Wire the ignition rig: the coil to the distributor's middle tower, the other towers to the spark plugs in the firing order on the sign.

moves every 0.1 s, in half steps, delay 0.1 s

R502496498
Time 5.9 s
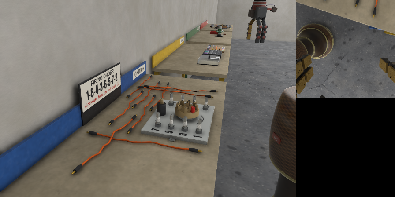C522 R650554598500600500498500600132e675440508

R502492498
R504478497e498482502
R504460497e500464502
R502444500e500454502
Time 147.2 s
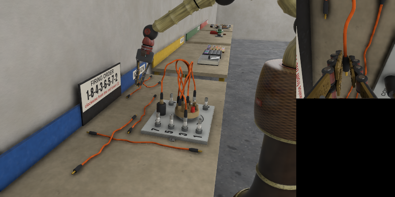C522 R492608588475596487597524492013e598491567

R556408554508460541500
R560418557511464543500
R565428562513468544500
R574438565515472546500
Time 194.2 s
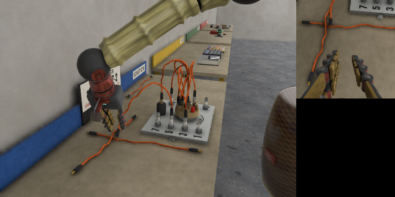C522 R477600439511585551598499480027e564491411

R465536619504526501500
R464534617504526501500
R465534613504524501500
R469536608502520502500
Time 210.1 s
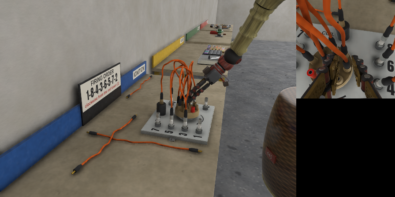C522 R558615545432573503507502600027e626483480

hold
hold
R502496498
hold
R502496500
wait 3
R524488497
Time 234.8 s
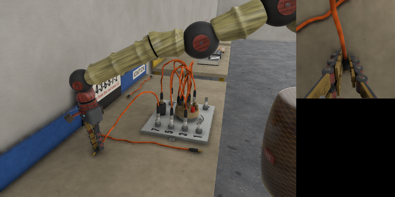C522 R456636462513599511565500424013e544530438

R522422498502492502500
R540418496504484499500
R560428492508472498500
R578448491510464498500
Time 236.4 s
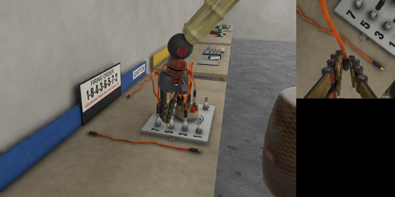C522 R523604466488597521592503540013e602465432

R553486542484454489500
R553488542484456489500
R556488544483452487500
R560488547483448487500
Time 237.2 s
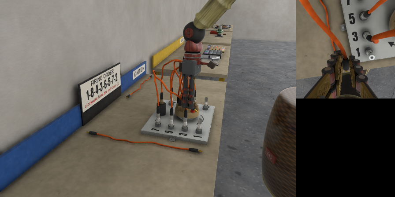C522 R548600485500600490542509590013e608457447

R585490587493448516500
R582490594498458529500
R575494591504470540500
R564498587507482547500
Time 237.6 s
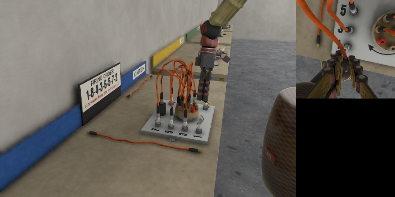C522 R565599504489598484508517598013e617457455

R555500583508490551500
R549502582509492555500
R549504582509494557500
R550504586510496559500
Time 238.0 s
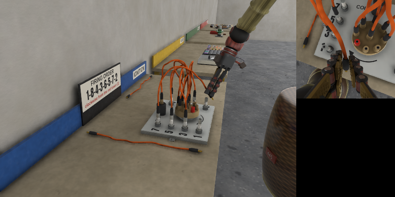C522 R576599521454588487495512599013e630462461

R544506587510498561500
R507518576509498557500
R467530558507498547500
R434532527506500529500
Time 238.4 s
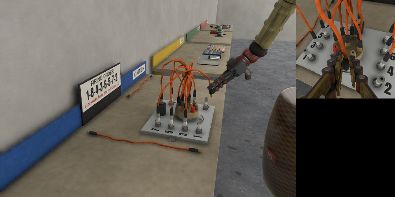C522 R582602538423563490489503599013e640479474

R425528501
R434518485
R454510485
R476504491
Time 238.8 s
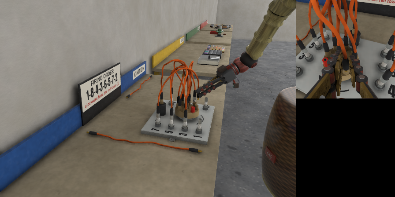C522 R568608540418556491489500599013e637489480

Re482464565
hold
hold
hold
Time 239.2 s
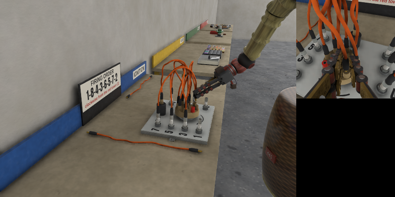C522 R566609540418556491489500599013e635490480

hold
hold
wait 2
R502496498
hold
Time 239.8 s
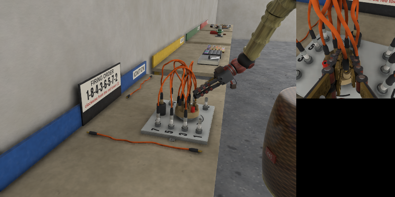C522 R566609540418556491489500599013e635490480

hold
R500498498501500506500
R500500500500500510500e502516518
R502504500500500508500
R502502500
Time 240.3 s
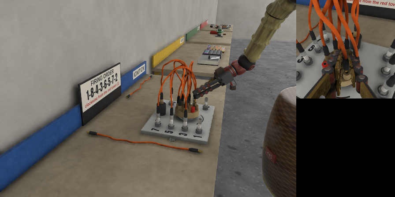C522 R566609540416553491489499599013e635491481

R502506498
R501506496
R501510496
R502510498
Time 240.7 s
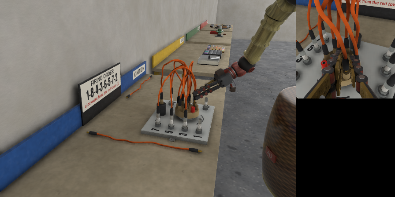C522 R566611540415552491489499599013e635493482

R502508498
Re493486536
Re493484534
Re493488528
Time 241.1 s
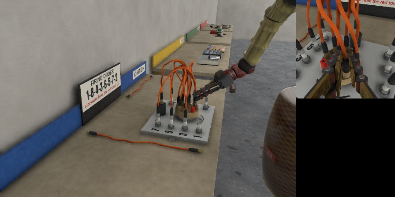C522 R566613540415552491489499599013e635493483

R502498498
hold
R502500498
R500510498498500502500
R500520498496500503500
R500522498
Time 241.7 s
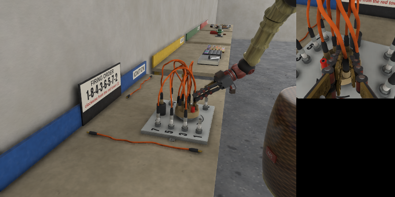C522 R566613540415551490489500599013e635494484

R497520496500502500500
R497516496
R497518496
hold
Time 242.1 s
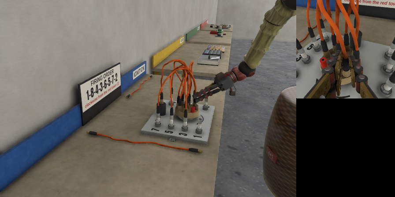C522 R566615540414549490489500599013e635497486

hold
R497506496
R499496496
R499494496
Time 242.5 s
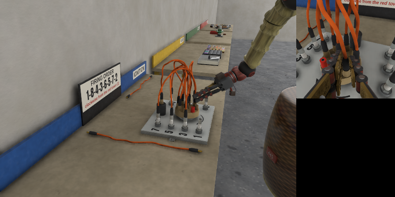C522 R566615540414550490489500599013e635497486

hold
hold
R500494498500500500514
hold
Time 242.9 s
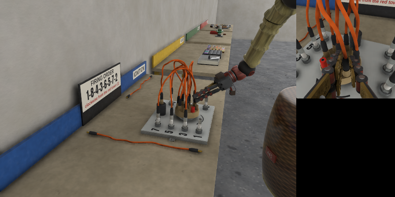C522 R566615540414551491489500599013e635495485

hold
hold
hold
hold
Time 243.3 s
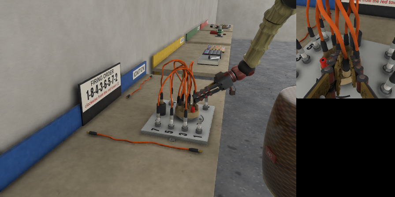C522 R566614540414551490489500599020e635495485

hold
hold
hold
hold
R522488500
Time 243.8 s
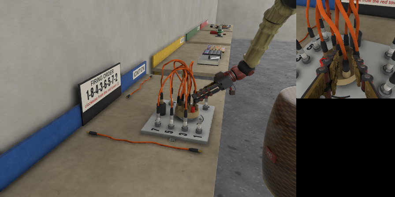C522 R566614540414551490489501599027e635495485

R547480503
R575466506
R582454504501500494500
R555432491503500475500
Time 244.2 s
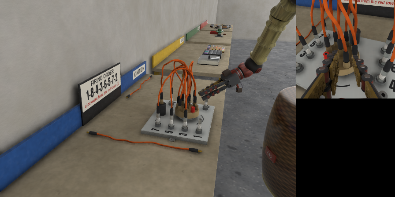C522 R576610541414551491490500599027e639492484

R517412472506500456500
R479402455506500446500
R459406449504500440500
R450410453504500438500
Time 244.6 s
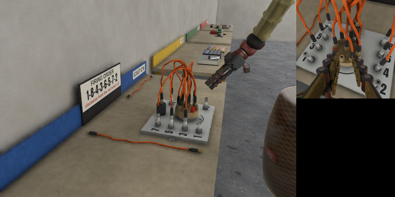C522 R579593534434575494491500600027e639471469

R451412457504500440500
R453416456505502442500
R452420453503504444500
R446428442504510448500
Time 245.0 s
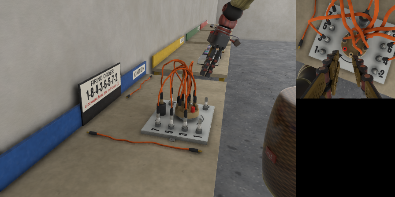C522 R568576526470595497493501600027e630450454

R441440430502518451500
R436456417500526457500
R433474407497536466500
R433496399498546478500
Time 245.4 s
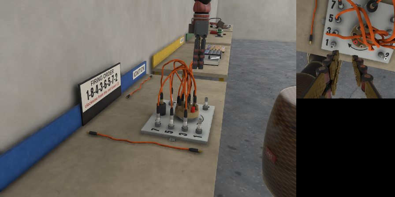C522 R555566511503600499509500600027e619443449

R436516394498552488500
R440528394497554495500
R442534393498556498500
R442540395498552502500
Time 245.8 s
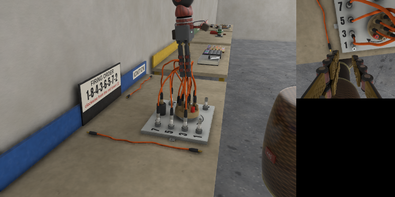C522 R542570491511599496544499590027e610445446

R439546400498542502500
R438554404498532502500
R435560411498522502500
R434566415
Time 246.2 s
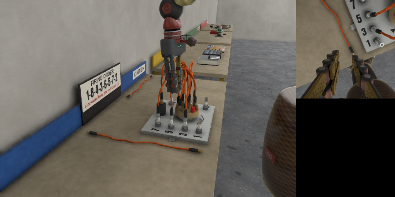C522 R529580471509599493567499574027e601449442

R433570422496500503500
R435576427498490500500
R433580432498480500500
R434582436498474502500
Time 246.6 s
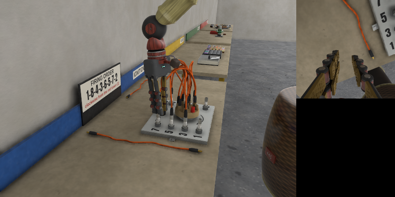C522 R512598454511599493564498577027e582462438

R433582440498470502500
R433584440498468502500
R433586440498466502500
R440578447498470502500
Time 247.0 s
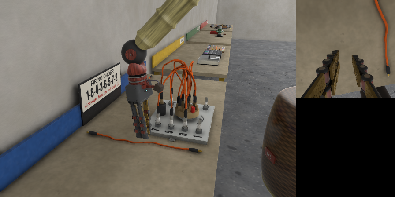C522 R500613444513599494549499587027e571473435

R448564455499474504500
R462548465499480504500
R475534474498486502500
R485518485498492502500
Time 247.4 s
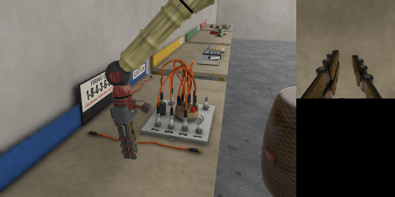C522 R490626435514599496533499594027e560487430

hold
hold
hold
R502498500
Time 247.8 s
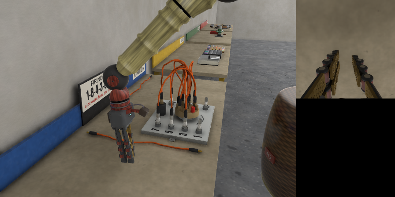C522 R488628434513599496531500595027e558490429

hold
R500500502
hold
hold
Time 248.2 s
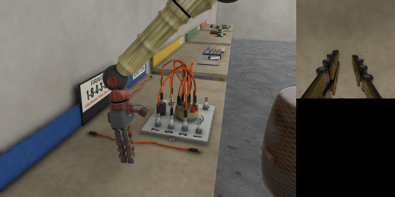C522 R488628434513599496531500595027e558490429

hold
hold
B499500500
B493496500
B483491500
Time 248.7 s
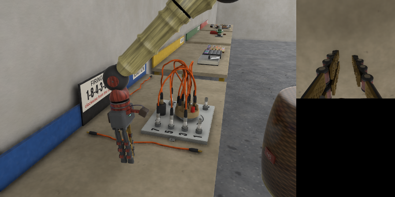C522 R488628434513599496531500595027e558490429

R507494503 B472485500
B461479500
B452474500
B446471500
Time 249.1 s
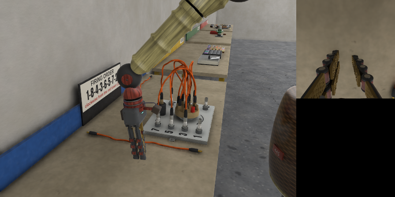C522 R504628443513599496531500595027e574489438

B442470500
B441469500
B443470500
B447472500
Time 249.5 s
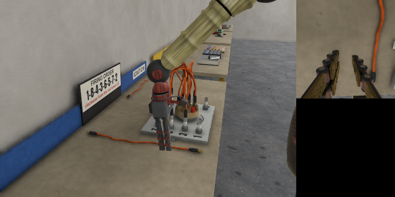C522 R524628455513599496531500595027e592490448

B453475499
B461479499
B471485500
B483491500
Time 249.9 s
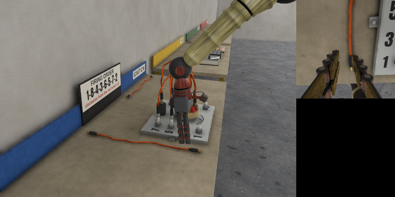C522 R543628466513599496531500595027e611491459

hold
hold
hold
hold
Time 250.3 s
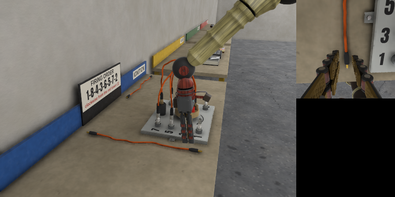C522 R544629467513599496531500595027e615491462

hold
hold
hold
hold
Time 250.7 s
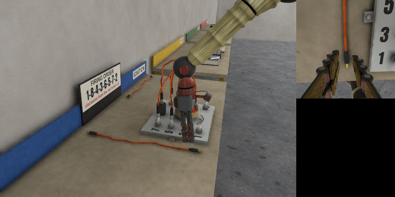C522 R545628467513599496531500595027e615490462

hold
hold
R508512500500498500500
R514528499500496500500
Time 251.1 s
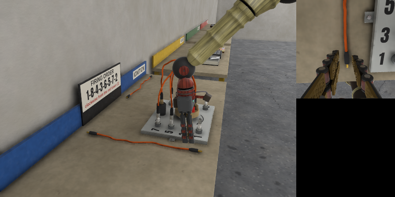C522 R545628467513599496531500595027e615490462

R518544498500496500500
R512544500
R510538500500498500500
R506522499
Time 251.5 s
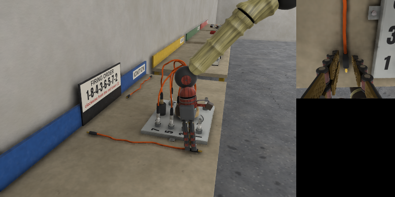C522 R548638467513599496529500596027e614495462

R504508499
hold
R502498502
hold
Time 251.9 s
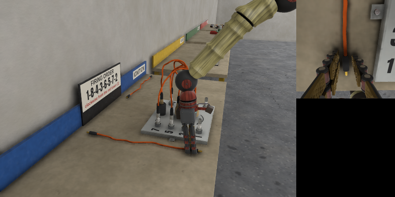C522 R548640466513599497528500596027e613497462

R502498502500500500473
hold
hold
hold
hold
